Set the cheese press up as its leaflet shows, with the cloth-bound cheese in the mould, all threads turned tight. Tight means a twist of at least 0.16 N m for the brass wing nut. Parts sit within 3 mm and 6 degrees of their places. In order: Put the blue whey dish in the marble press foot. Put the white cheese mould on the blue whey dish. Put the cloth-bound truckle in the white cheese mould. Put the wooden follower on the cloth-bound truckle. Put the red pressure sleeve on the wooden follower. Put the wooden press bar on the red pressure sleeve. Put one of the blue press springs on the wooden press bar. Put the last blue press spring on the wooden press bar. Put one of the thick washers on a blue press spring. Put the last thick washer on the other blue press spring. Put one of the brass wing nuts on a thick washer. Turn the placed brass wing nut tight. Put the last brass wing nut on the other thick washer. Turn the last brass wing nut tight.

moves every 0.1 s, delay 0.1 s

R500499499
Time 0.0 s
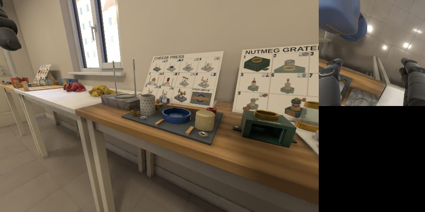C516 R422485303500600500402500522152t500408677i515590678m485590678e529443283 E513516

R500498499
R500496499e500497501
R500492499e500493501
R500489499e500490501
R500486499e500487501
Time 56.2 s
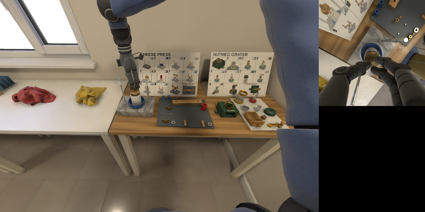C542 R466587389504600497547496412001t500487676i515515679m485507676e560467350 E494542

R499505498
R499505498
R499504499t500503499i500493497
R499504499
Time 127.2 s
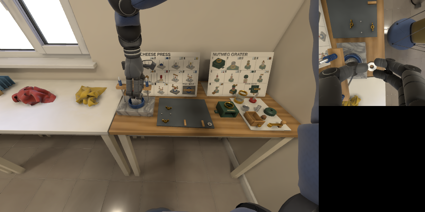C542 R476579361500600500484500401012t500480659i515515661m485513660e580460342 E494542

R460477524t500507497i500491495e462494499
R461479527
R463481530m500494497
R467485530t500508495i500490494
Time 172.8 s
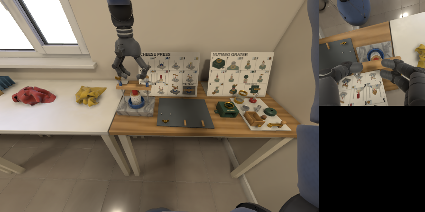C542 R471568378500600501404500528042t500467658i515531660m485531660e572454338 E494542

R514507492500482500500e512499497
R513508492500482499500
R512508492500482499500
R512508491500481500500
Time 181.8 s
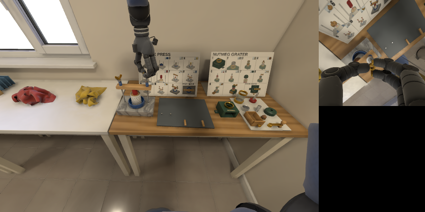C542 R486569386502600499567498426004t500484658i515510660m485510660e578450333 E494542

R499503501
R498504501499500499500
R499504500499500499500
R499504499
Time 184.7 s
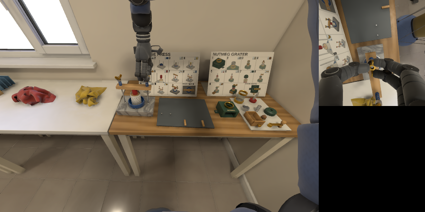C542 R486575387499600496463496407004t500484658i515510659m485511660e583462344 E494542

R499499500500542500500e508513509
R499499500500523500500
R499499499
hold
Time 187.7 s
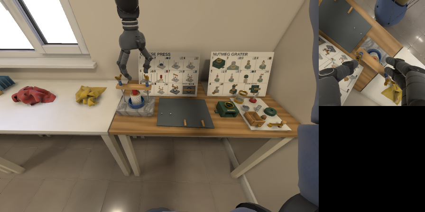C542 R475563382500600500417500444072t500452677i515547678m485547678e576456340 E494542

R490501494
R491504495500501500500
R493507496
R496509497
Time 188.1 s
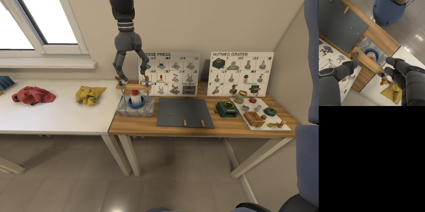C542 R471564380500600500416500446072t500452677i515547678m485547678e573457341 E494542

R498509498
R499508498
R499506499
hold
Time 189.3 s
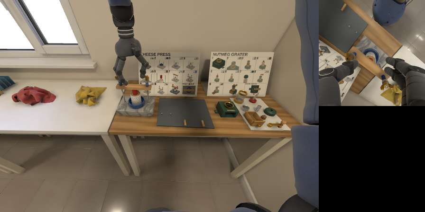C542 R471569381500600500416500446071t500453677i515547678m485547678e572460344 E494542

R515499513e508500499
R519499504t500497500
R520498496
R517499487t500496500
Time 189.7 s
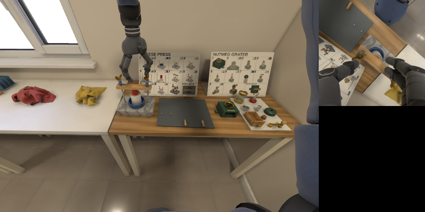C542 R477569386500600500416500446070t500454677i515547678m485547678e576460343 E494542

R512499482
R503500478
R494499478
R486499482e490498500
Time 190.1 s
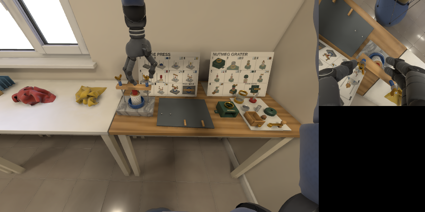C542 R481569379500600501416500446075t500449677i515547678m485547678e583460341 E494542

R481499488t500502500
R478499496t500503500
R478499504t500505500
R483500512
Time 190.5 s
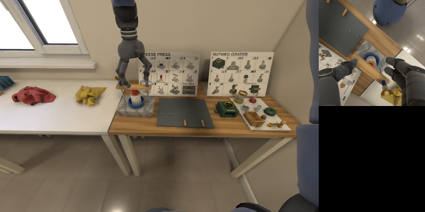C542 R474569375500600500416500446076t500448677i515547678m485547678e577459342 E494542

R489499517500500500500t500505500
R498499519
R506499519e500501501
R514499515t500499500
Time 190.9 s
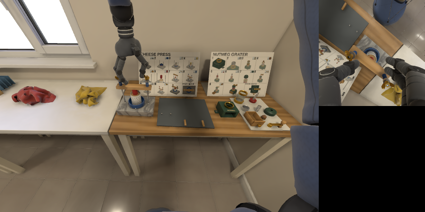C542 R471569383500600500416500446069t500456677i515547678m485547678e572460344 E494542

R518499508t500497500
R520499499t500496500
R519499491t500495500
R514499484t500495500
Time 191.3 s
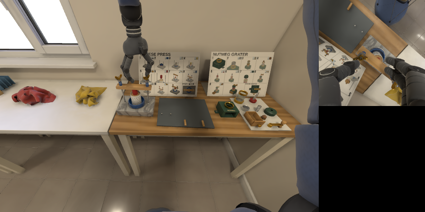C542 R478569385500600500416500446069t500455676i515547678m485547678e577460343 E494542

R507499479t500496500
R498499478t500497500e503498498
R490499479t500499500e495498499
R483499485t500501500e488499502
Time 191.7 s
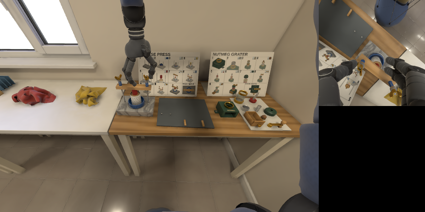C542 R480569378500600501416500446076t500448677i515547678m485547678e582459341 E494542

R479499492t500503500
R478499501t500504500
R480500508t500505500
R486499515t500506500
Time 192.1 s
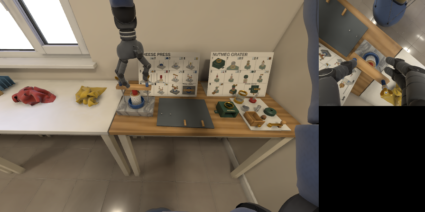C542 R473569376500600500416500446076t500449677i515547678m485547678e576459342 E494542

R493499519
R503499520t500502500
R511500517
R517499511t500498500e511500498
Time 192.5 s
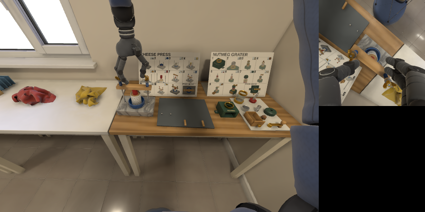C542 R472570384500600500416500446068t500456676i515547678m485547678e572460344 E494542

R520499504t500496500
R519499494
R516499486t500495500
R510499481
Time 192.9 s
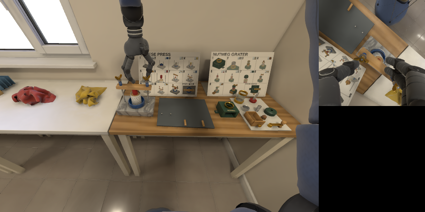C542 R479570385500600500416500446070t500454676i515547678m485547678e578460342 E494542

R503499478t500497500
R493499479
R485499482
R480499489t500502500e484499502
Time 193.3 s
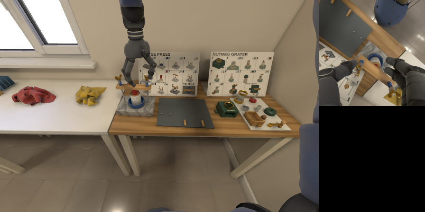C542 R479570377500600501416500446076t500448676i515547678m485547678e582459341 E494542

R478499497t500503500e481499503
R479499505t500504500
R483499512t500505500
R491500518t500505500
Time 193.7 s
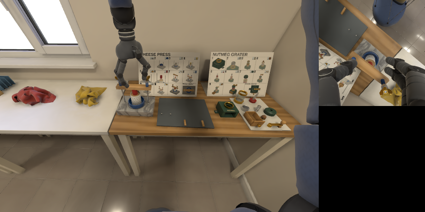C542 R472570377500600500416500446074t500450676i515547678m485547678e575459342 E494542

R499500520
R508499518
R514498514
R519499506t500497501
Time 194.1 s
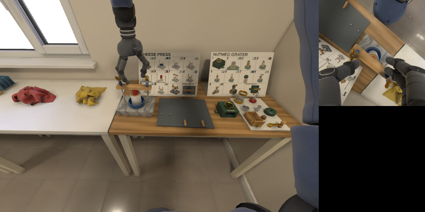C542 R473570385500600500416500446068t500456676i515547678m485547678e572460344 E494542

R520499499t500496501e517499496
R518499490t500495501
R513498483t500496500
R505499478t500497500
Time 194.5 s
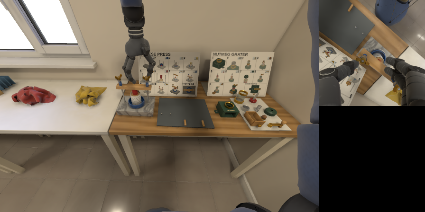C542 R480570384500600500416500446072t500453677i515547678m485547678e579459342 E494542

R499499479t500498500
R496499487
R497499497t500501500
R502499504t500503499
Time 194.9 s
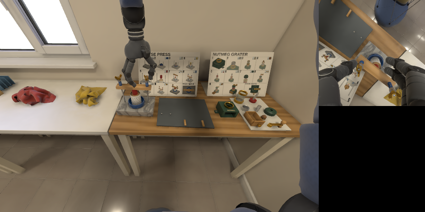C542 R481570378500600501416500446076t500448677i515547678m485547678e582459341 E494542

R507499507
R507498505
Rt500501500
hold
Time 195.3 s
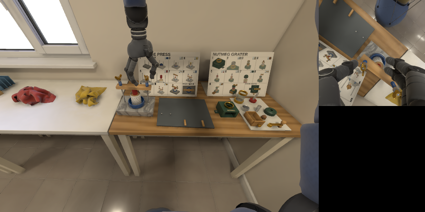C542 R483570380500600500416500446073t500452676i515547678m485547678e584460341 E494542

R498499498
hold
hold
R500500500t500505493i500495493m500495493
R500500501
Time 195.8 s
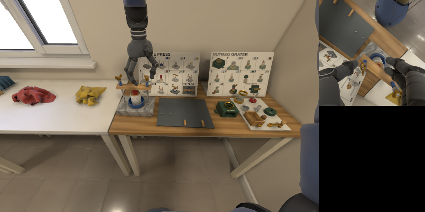C542 R483570380500600500416500446072t500452676i515547678m485547678e584460341 E494542

R501500503t500505493i500496493m500496493
R501501504t500504493i500496493m500496493
R502502506t500504494i500496493m500496493
R502502507t500502495i500496492m500496492e500502501
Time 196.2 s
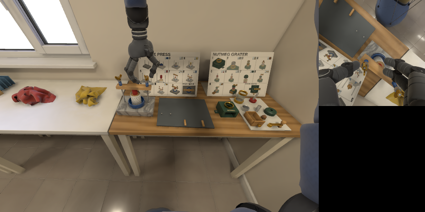C542 R484570381500600500416500446059t500459668i515540669m485540669e584460342 E494542

R503502507t500501497i500496494m500496494e500501501
R503502506t500501497i500496496m500496496
R502503506t500502497i500496498m500496498
R502504505t500503497i500496499m500496499
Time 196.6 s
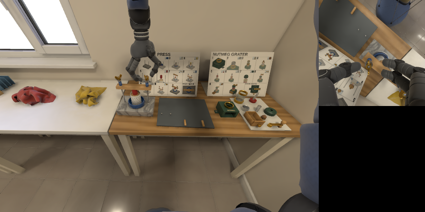C542 R485572385500600500416500446050t500462662i515534661m485534661e584460342 E494542

R501504504t500503498i500494500m500494500
R500503502t500504499i500495500m500495500
R499502500t500504500i500495500m500495500
R499502499i500495500m500495500
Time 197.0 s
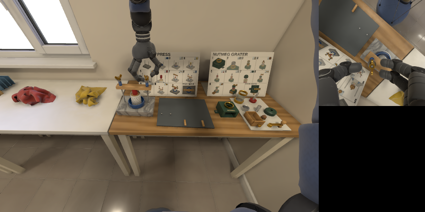C542 R486574387500600500416500446040t500465659i515528660m485528660e584462343 E494542

Rt500506500i500495500m500495500
R499501499i500495500m500495500
Rt500505500i500495500m500495500
R499500499t500504500i500495500m500495500
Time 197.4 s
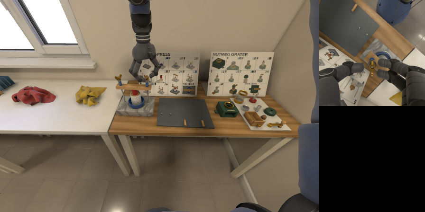C542 R486575387500600500416500446029t500471659i515523660m485523660e584462344 E494542

Rt500504500i500495500m500495500
Rt500504500i500495500m500495500
Rt500505500i500495500m500495500
Rt500505500i500495500m500495500
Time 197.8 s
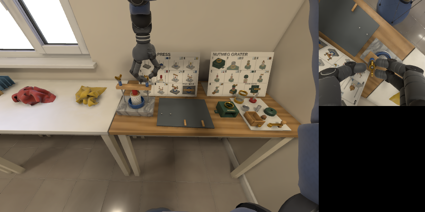C542 R486575387500600500416500446018t500476659i515517660m485517660e584463344 E494542

Rt500505500i500495500m500495500
R499499498500503500500t500505500i500495500m500495500
R499499498500518500500t500505500i500495500m500500499
R500499499500534500500t500500499i500499499m500499499e504510507
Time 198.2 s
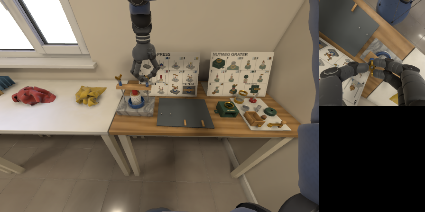C542 R486575387500600500415500447007t500482659i515511660m485512661e584463344 E494542

R500500499500541500500t500505497i500497498m500495497e503510507
R499499498500543500500t500509494i500494496m500489495e499499499
R500499498500543500500t500512492i500490494m500486493e499497498
R500498498500543500500t500511493
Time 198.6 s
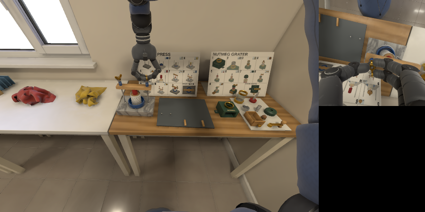C542 R486575387500600500400500499005t500484658i515510660m485512660e585464345 E494542

R500499499500543500500t500511494i500489494e502505504
R500499498500542501500e499496497
R499499498501535500500m500487493
R500499498501526500500
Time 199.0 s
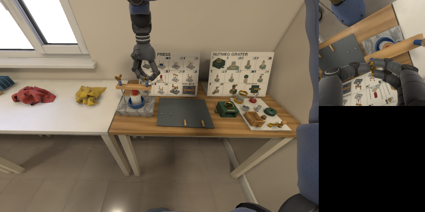C542 R486575387500600500419500558003t500485657i515509660m485512660e585464344 E494542

R500499498500521500500e504507504
R500499498500519501500
R500499498500512501500
R500499498500505500500
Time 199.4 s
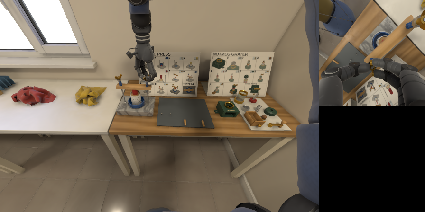C542 R486575387500600500442500582004t500485658i515508660m485513661e585465345 E494542

hold
hold
Rt500506497i500495497m500492496
R500498498t500501500i500499500m500499500
R500497498t500498500i500502500m500501500
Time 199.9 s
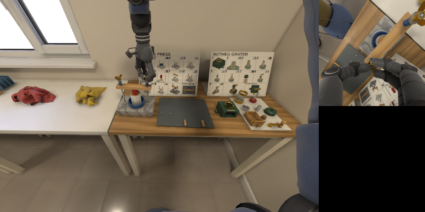C542 R486575387501600500446500584004t500485658i515508660m485514661e585465346 E494542

R500496499t500497500i500503500m500502500
R500490499t500496499i500504499m500503499
R500482498500500501500t500492500i500511500m500507499
R499471496t500485502i500517500m500516498e500482486
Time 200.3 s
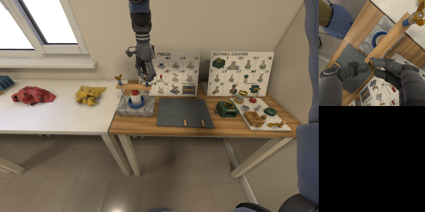C542 R486573387500600500446500584010t500482658i515511660m485517662e585465345 E494542

R499464494t500482506i500523505m500521504e495469474
R499458486t500481515i500522515m500520515e497468471
R501459477t500484515m500512514e504477476
R503466473e508484481
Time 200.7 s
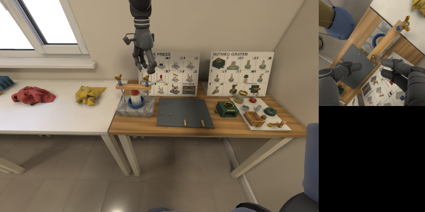C542 R486560384499600500446500584051t500462665i515535667m485538667e585454336 E494542

R502475473i500505504m500503504e508488485
R501482476m500503502
R501486480
R500490485
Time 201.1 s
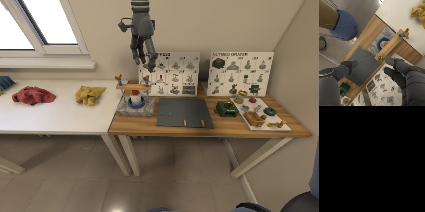C542 R487548374499600500446499584070t500452676i515545677m485545677e589448328 E494542

R500493490
R499496495
hold
hold
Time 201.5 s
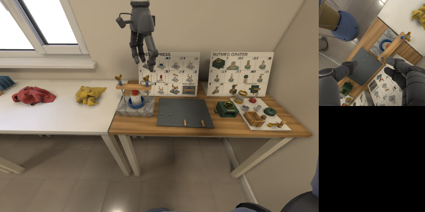C542 R488545369499600500446500584070t500453675i515546677m485545677e590447326 E494542

hold
hold
hold
hold
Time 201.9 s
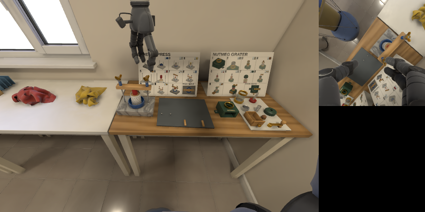C542 R488545369499600500446500584070t500453675i515546677m485545677e590447326 E494542

hold
hold
hold
hold
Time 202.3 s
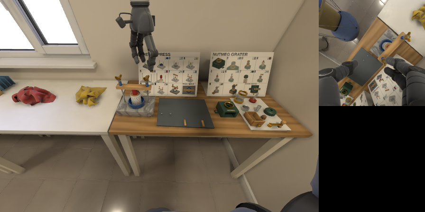C542 R488545369499600500446500584070t500453675i515546677m485545677e590447326 E494542

done
